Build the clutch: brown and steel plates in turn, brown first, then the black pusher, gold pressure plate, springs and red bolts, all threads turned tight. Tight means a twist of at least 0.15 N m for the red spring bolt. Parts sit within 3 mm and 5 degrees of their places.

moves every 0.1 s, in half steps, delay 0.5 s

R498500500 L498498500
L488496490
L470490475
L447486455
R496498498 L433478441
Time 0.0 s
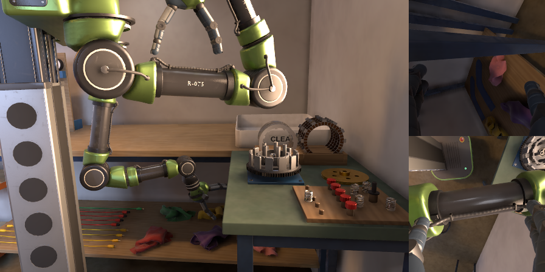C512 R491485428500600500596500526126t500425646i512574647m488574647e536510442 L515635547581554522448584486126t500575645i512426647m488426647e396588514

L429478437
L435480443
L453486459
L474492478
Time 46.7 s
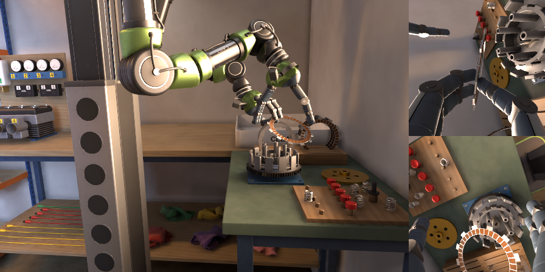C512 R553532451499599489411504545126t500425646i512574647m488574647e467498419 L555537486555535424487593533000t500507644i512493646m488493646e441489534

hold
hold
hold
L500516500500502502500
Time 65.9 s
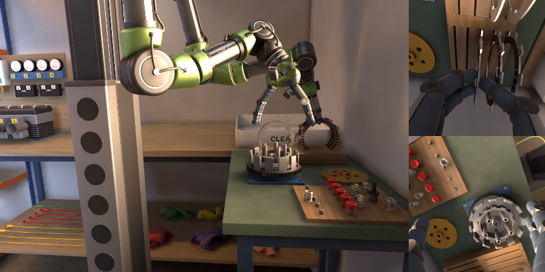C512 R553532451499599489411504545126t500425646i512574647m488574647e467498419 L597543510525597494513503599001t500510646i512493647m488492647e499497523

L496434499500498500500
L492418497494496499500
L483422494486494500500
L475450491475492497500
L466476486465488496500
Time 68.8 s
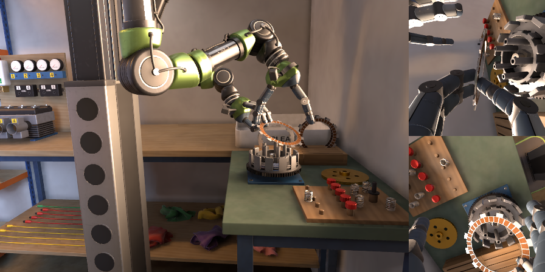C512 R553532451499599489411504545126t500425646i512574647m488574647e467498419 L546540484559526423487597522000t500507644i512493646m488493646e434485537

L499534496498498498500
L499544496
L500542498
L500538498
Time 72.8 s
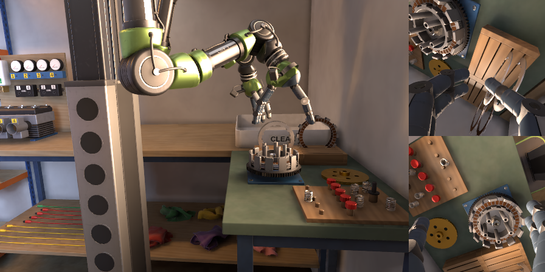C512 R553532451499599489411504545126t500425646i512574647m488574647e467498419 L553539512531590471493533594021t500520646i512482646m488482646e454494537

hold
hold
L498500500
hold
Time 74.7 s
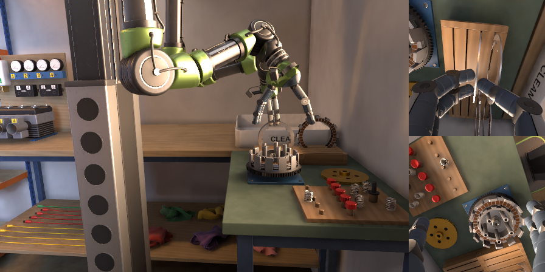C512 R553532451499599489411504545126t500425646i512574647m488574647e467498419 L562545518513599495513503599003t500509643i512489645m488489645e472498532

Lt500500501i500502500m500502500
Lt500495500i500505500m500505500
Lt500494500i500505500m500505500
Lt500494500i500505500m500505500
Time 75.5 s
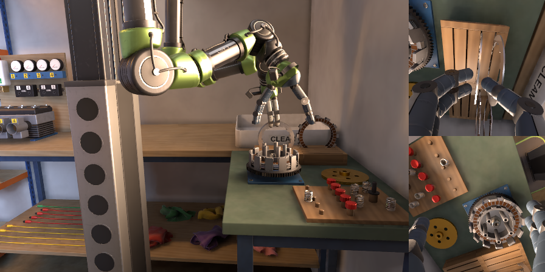C512 R553532451499599489411504545126t500425646i512574647m488574647e467498419 L562545518513599495513503599010t500514646i512487647m488487647e472498532

Lt500475484i500518489m500518489
Li500519490m500519490
hold
hold
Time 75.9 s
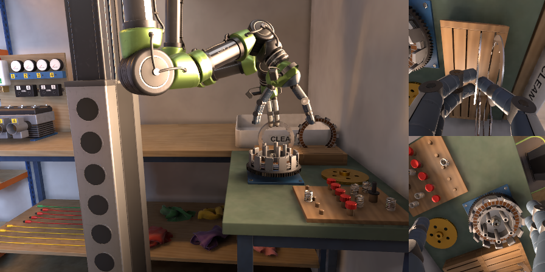C512 R553532451499599489411504545126t500425646i512574647m488574647e467498419 L562545518513599495513503599000t500508647i512492647m488492648e472498532

L498464500
L498430500
L498410498496496497500
L496418499487492496500
L494446497477484493500
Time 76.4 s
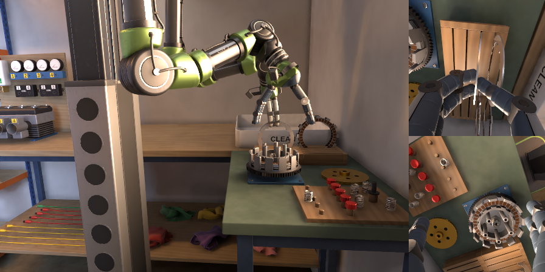C512 R553532451499599489411504545126t500425646i512574647m488574647e467498419 L562545518513599495513504599000t500506644i512493646m488493646e472498532

L491472493468480490500
L488488487464476487500
L484492484462476487500
L481490478462476487500
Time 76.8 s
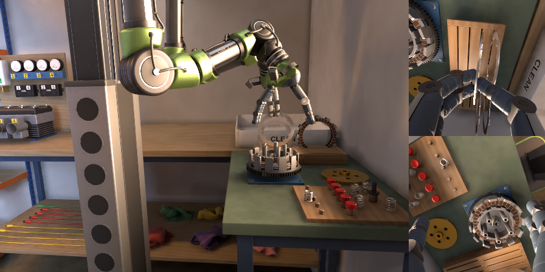C512 R553532451499599489411504545126t500425646i512574647m488574647e467498419 L562534518514599493512505599000t500506644i512493646m488493646e473498532

L476490473462476487500
L476490467462476485500
L473490463460478485500t500478487m500520490
L471492461460478485500
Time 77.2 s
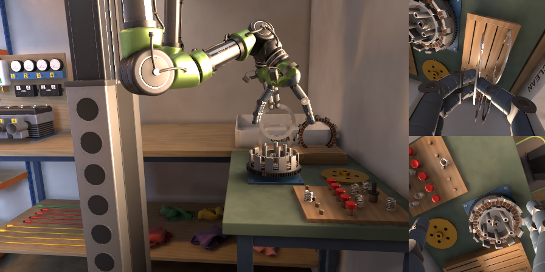C512 R553532451499599489411504545126t500425646i512574647m488574647e467498419 L561529516522595477501523597000t500506644i512493646m488493646e470498532

L468492458460478485500
L466494454460478487500
L466498452460478487500
L465502450460478485500
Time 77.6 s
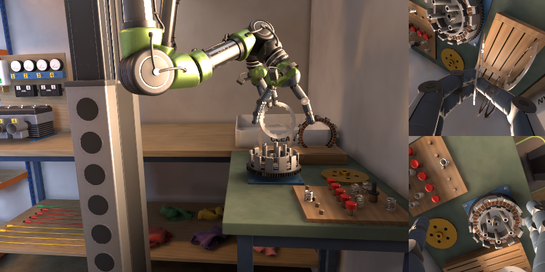C512 R553532451499599489411504545126t500425646i512574647m488574647e467498419 L558528512533587462491542590000t500506644i512493646m488493646e461496533

L465506450460478485500
L465510448460478485500
L465516448460480485500
L465524448460480485500
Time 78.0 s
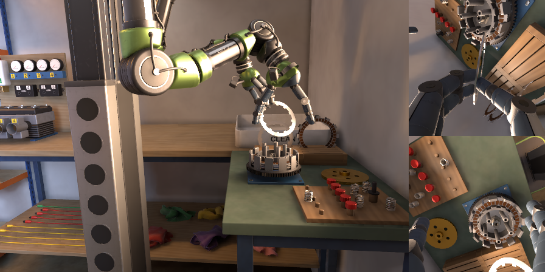C512 R553532451499599489411504545126t500425646i512574647m488574647e467498419 L553526503547571447484566573000t500506644i512493646m488493646e448492535

L467532450460480487500
L471542451458480487500
L474550455460480487500
L477556463462482487500
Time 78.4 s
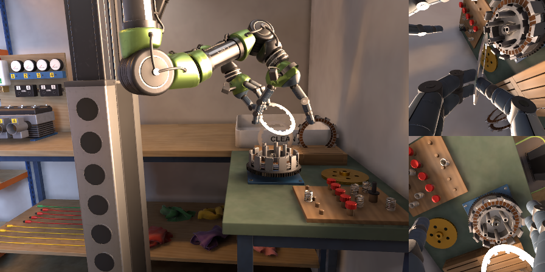C512 R553532451499599489411504545126t500425646i512574647m488574647e467498419 L548527494561552440481583553000t500506644i512493646m488493646e436486541

L482554468466486488500
L487536479477492493500
hold
L497502494t500479488m500521489
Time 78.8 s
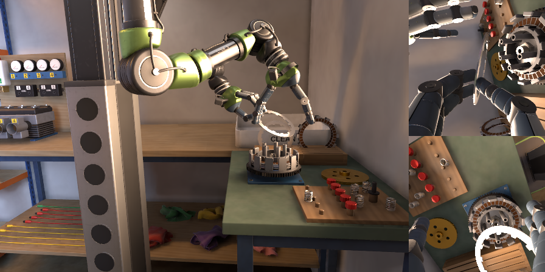C512 R552532451499599489411504545126t500425646i512574647m488574647e467498419 L543533485572531438483594529000t500506644i512493646m488493646e433480555

hold
L498500498
hold
L498502500500498500500
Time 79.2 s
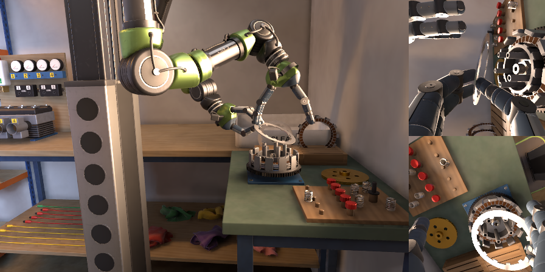C512 R553532451499599489411504545126t500425646i512574647m488574647e467498419 L541540480578516440488599510000t500506644i512493646m488493646e441481567

L499516496500496502500
L501532494502494504500
L501542494
L501542496502496502500
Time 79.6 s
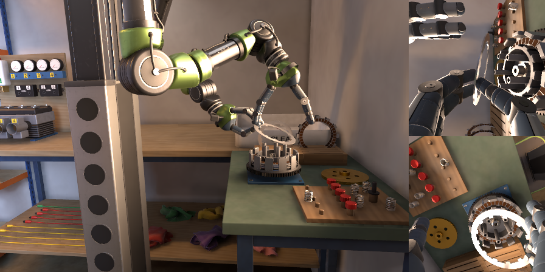C512 R553532451499599489411504545126t500425646i512574647m488574647e467498419 L540541480578516440488599509000t500506644i512493646m488493646e442481567

L499538496500498502500
L498532498
L498520498
hold
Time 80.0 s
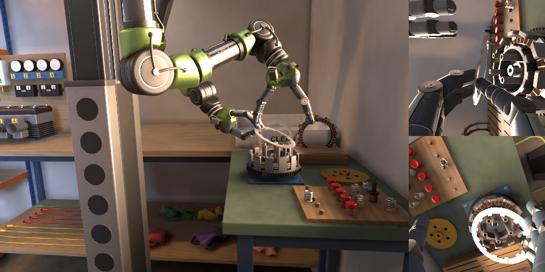C512 R553532451499599489411504545126t500425646i512574647m488574647e467498419 L540543480579517441486599510000t500506644i512493646m488493646e444482568

hold
hold
L498498500507500507500t500489495i500510496m500511495
L495496505512500517500t500501500i500501500m500501500
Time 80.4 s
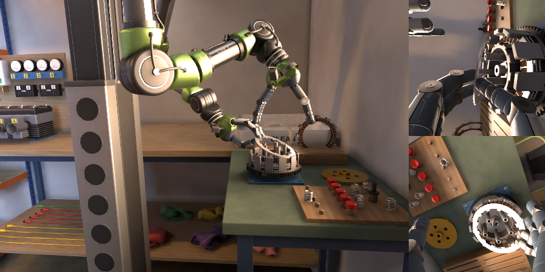C512 R553532451499599489411504545126t500425646i512574647m488574647e467498419 L541551479580518443485598510000t500506644i512493646m488493646e448484567

L491496507520500528500t500501500i500499500m500499500
L485498510522500531500t500502500i500497500m500497500
L481502511525500535500t500502499i500496499m500496499
L481506511525500535500t500508500i500492500m500492500
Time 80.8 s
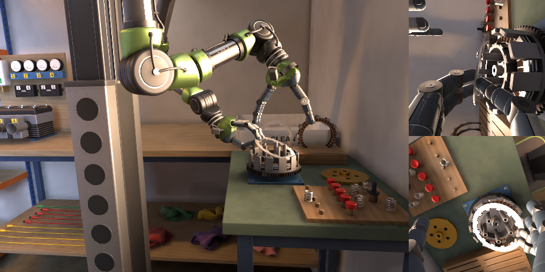C512 R553532451499599489411504545126t500425646i512574647m488574647e467498419 L541552479580518443485598510000t500506644i512493646m488493646e448484566

L485514508525500535500t500511500m500492500
L489518506524500533500t500510501i500494501
L494516501517500524500t500505500i500497500
Lt500501500
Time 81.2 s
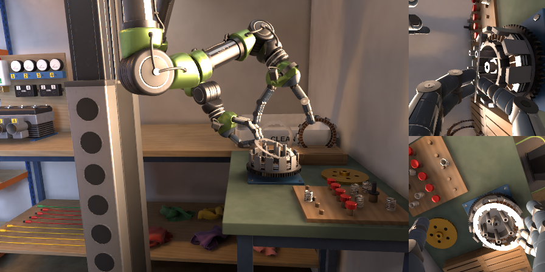C512 R553532451499599489411504545126t500425646i512574647m488574647e467498419 L539552481575537446469593521001t500509645i512490646m488491647e447484565

Lt500501501m500499500
hold
hold
L508488515508508501500t500499500
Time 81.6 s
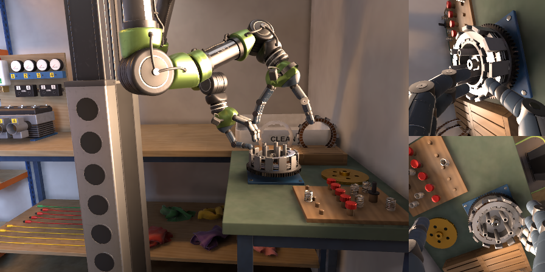C512 R553532451499599489411504545126t500425646i512574647m488574647e467498419 L537554482567557452453582533018t500519645i512484647m488484646e448486561

L520478530518518502500
L536468542527526503500
L546464546531528502500
L559460551533528504500
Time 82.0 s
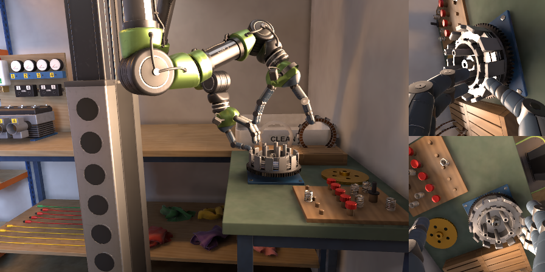C512 R553532451499599489411504545126t500425646i512574647m488574647e467498419 L536556482563563454449578536021t500520646i512482646m488482646e449487559

L565460552533528504500
L573458553533528504500
L579460552531530504500
L583460552531530504500
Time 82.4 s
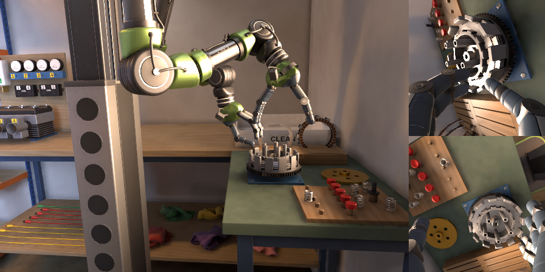C512 R553532451499599489411504545126t500425646i512574647m488574647e467498419 L540552487558568455453573549020t500519646i512482646m488482646e447488555

L585462549533530504500
L585464545533528504500
L584468543533528504500
L584472540533530504500
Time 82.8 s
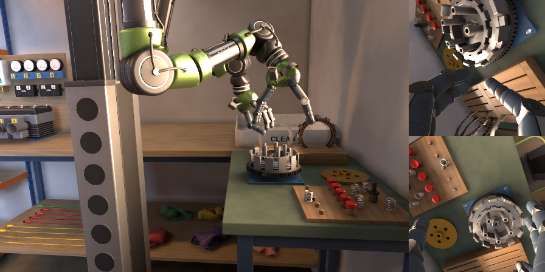C512 R553532451499599489411504545126t500425646i512574647m488574647e467498419 L550546496549576459460562567020t500519646i512482646m488482646e451492543

L581476536533530504500
L577480532531530504500
L572486529531530502500
L570490525531530502500
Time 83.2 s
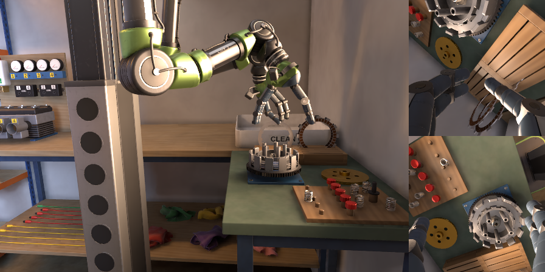C512 R553532451499599489411504545126t500425646i512574647m488574647e467498419 L567539506539586467475545586020t500519646i512482646m488482646e466497533

L565496522533530502500
L557500517531528502500
L546506510527526503500
L529504504518516502500
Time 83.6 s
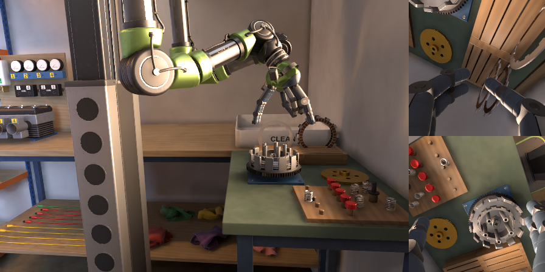C512 R553532451499599489411504545126t500425646i512574647m488574647e467498419 L581535512531592477491527596020t500519646i512482646m488482646e482498529

hold
hold
L498498500
hold
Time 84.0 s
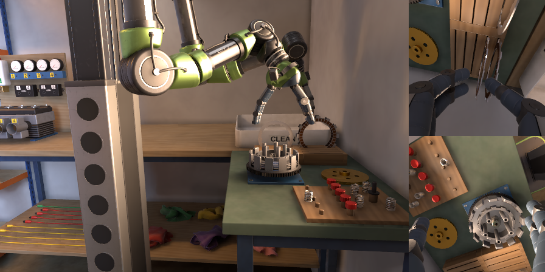C512 R553532451499599489411504545126t500425646i512574647m488574647e467498419 L593535516526596489508509599020t500519646i512482646m488482646e493498526

L500502500t500496500i500504500m500504500
L504516499t500496499i500502500m500502500
L508532499t500488495i500508497m500509497
L510540499t500497499i500502500m500502500
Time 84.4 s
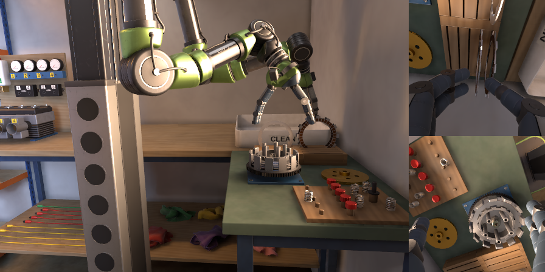C512 R553532451499599489411504545126t500425646i512574647m488574647e467498419 L596536517525597494513503599020t500519646i512482646m488482646e497497525

L510538497t500491497i500507498m500507498
L506524497500502498500t500504503i500498502m500498502
Lt500498499i500503499m500503499
Lt500506502i500497501m500497501
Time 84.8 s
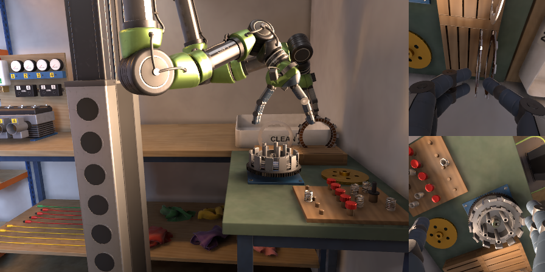C512 R553532451499599489411504545126t500425646i512574647m488574647e467498419 L596537517525597494513503599015t500516645i512484646m488484646e497497525

L498500500500500500500i500498501
Lt500504502
L498500500
Lt500503501
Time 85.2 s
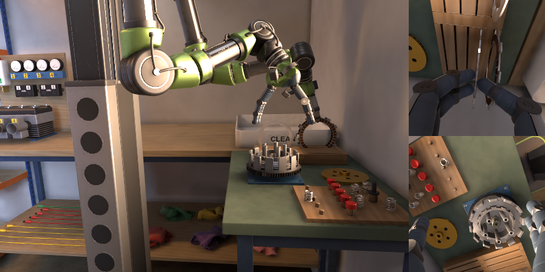C512 R553532451499599489411504545126t500425646i512574647m488574647e467498419 L598543517525597494513503599003t500509643i512489645m488489645e498497524

Lt500498501i500504500m500503500
Lt500497501i500505500m500504501
Lt500496501i500505500
L498498500t500495500i500505500m500505500
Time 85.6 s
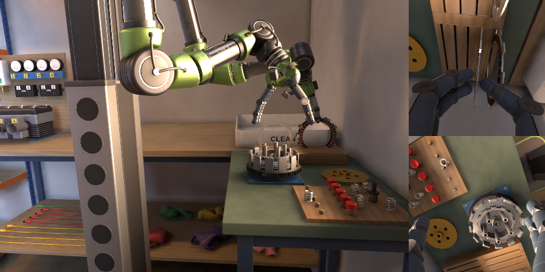C512 R553532451499599489411504545126t500425646i512574647m488574647e467498419 L598543516526596494514503599009t500513645i512487647m488487646e498497524

Lt500495500i500505500m500506500
Lt500498499i500501499m500502499
Lt500490495i500508496m500508496
Lt500481488i500515492m500514492
Lt500475485i500520490m500519490
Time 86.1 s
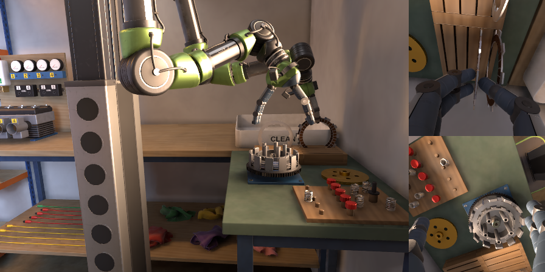C512 R553532451499599489411504545126t500425646i512574647m488574647e467498419 L598544517526596494514503599003t500510646i512490647m488489647e498497524

Lt500477486i500520490
L498492500
L498464500
L496434501
